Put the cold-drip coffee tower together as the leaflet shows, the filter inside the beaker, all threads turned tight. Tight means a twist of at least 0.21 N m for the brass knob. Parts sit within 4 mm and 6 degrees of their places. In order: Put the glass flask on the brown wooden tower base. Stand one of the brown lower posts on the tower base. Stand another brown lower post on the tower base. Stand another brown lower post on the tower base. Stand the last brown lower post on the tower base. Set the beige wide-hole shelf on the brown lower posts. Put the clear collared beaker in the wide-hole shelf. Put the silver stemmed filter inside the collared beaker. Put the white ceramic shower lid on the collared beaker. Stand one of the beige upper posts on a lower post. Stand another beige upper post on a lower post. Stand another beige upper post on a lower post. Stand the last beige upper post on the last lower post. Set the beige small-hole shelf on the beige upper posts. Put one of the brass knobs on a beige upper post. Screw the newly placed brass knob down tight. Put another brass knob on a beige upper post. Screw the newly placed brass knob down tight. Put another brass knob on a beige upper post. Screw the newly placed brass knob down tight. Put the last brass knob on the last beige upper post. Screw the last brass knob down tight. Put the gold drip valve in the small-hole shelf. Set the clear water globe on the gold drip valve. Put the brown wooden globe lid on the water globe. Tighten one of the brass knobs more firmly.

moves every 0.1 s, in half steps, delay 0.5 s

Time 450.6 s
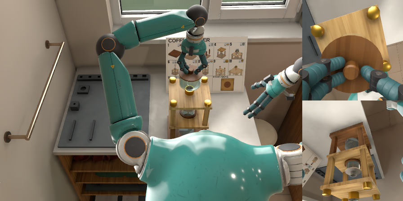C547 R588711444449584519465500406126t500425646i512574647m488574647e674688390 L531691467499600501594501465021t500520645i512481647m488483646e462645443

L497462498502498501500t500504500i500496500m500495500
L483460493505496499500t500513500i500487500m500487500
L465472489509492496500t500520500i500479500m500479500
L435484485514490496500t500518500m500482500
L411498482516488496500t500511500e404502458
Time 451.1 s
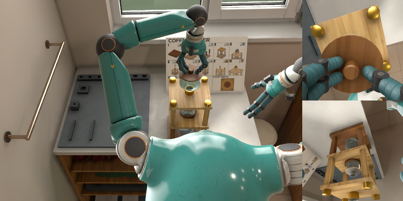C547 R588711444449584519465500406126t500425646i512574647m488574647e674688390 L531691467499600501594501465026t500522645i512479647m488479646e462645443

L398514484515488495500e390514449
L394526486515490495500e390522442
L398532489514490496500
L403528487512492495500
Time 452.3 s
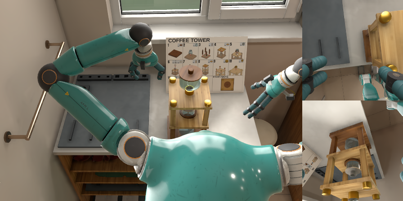C547 R588711444449584519465500406126t500425646i512574647m488574647e674688390 L488691459505597525598500482069t500544646i512458647m488457646e420653417

R489524496504494516500
R482526499505492519500t500510499i500490499m500490499
R464530502505490524500t500507499i500490499m500489499
R448534506505490526500t500506500i500489500m500489500
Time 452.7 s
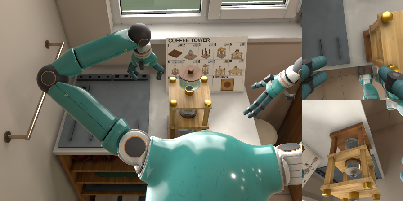C547 R588711444448583519465500406126t500425646i512574647m488574647e674688390 L488691459505597525598500482069t500544646i512458647m488457646e419653416

R433544512506488525500t500506500i500488500m500488500
R425550516507488523500t500506500i500487500m500487500
R428556516507488520500t500507500i500488500m500488500
R438560515507486516500t500508500i500488500m500488500
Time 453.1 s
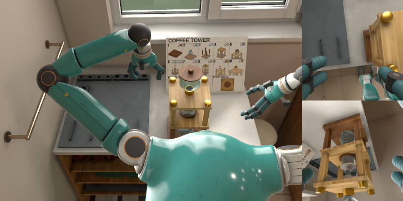C547 R585717444437575518470498405104t500438646i512560647m488560647e676692386 L488691459505597525598500482069t500544646i512458647m488457646e419653416

R454550510506488513500t500509500i500490500m500494500
R466534506504492509500t500509500i500495500m500495500
R483516502501496505500t500509500i500496500m500495500
Rt500509500m500496500
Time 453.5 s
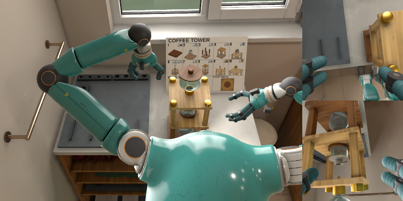C547 R569726446422561515479498402082t500446645i512545646m488545646e673707393 L488691459505597525598500482069t500544646i512458647m488457646e419653416

Rt500503500i500496500m500497500
Rt500514498i500488498m500488498
R497502501t500506500i500495500m500495500
R485510503t500506500i500496500m500496500
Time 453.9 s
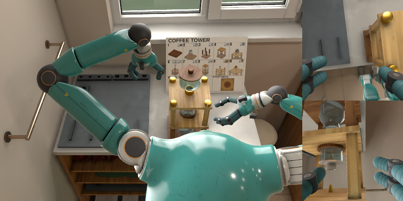C547 R560735448416554510487499401063t500456645i512535647m488537647e668720399 L488691459505597525598500482069t500544646i512458647m488457646e419653416

R472518504501502498500t500504501i500499501m500499501
R467520504t500503500i500498500m500498500
R469520505t500510498i500492499m500492499
R472518504t500502500i500499500m500499500
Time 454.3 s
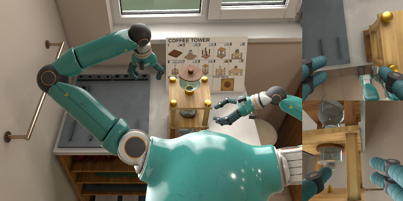C547 R560736448416553510487499401045t500467645i512528646m488529646e667721399 L488691459505597525598500482069t500544646i512458647m488457646e419653416

R477514503i500501500
R488508500t500497501
hold
R500500500
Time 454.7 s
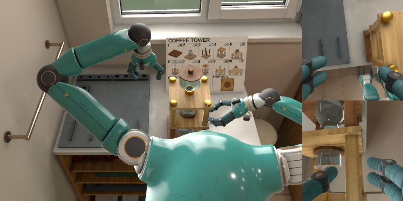C547 R554739448417554511487500401038t500471645i512526646m488526646e665724402 L488691459505597525598500482069t500544646i512458647m488457646e419653416

Rt500504500i500497500m500496500
Rt500505500i500496500
Rm500496500
Rt500505500i500496500m500496500
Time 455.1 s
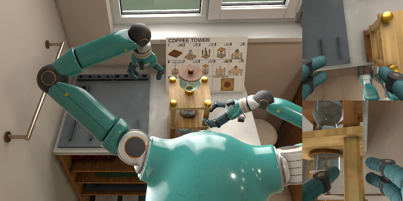C547 R550742449417554511487500401035t500473645i512525646m488525646e662727406 L488691459505597525598500482069t500544646i512458647m488457646e419653416

Rt500505500i500496500m500496500
Ri500496500m500496500
Rt500505500i500496500m500496500
Rt500499500i500496500m500496500
Rt500501500i500501500m500499500
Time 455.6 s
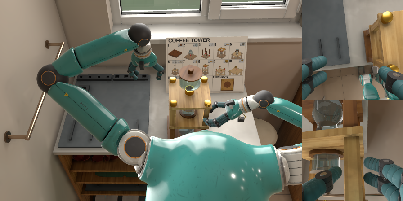C547 R550742449417554511487500401028t500477645i512522646m488522646e662727406 L488691459505597525598500482069t500544646i512458647m488457646e419653416

Rt500513495i500492497m500491497
Rt500526488i500483493m500482493
Rt500532481i500476489m500475488
Rt500530482i500476489
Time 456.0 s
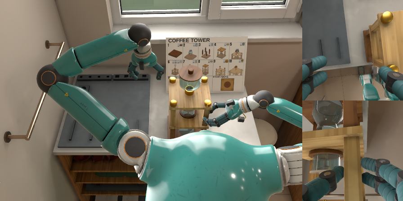C547 R550742449417554511487500401020t500481646i512518647m488518647e662727406 L488691459505597525598500482069t500544646i512458647m488457646e419653416

Rt500530482i500475489m500474488
Rt500530483
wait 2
R501500498500496500500
R502500501500492500500
R502500501500490500500
R500500500500488500500
R500500500500488500500
